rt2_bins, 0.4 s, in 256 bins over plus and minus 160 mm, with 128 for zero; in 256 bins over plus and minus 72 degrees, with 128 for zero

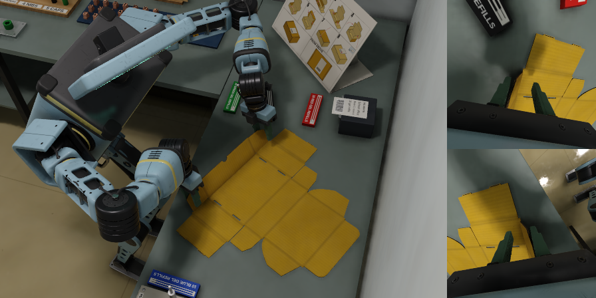R 395 -116 849, 22 -8 -97, -92 30 -23, 35. L 500 203 850, 22 -7 -97, 93 -29 24, 42. Base. Camera 890 -834 2229, -28 54 -80, 91 41 -4

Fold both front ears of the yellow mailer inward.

0 131 127 129 128 131 132 255 132 127 129 129 131 124 254 128 128 128
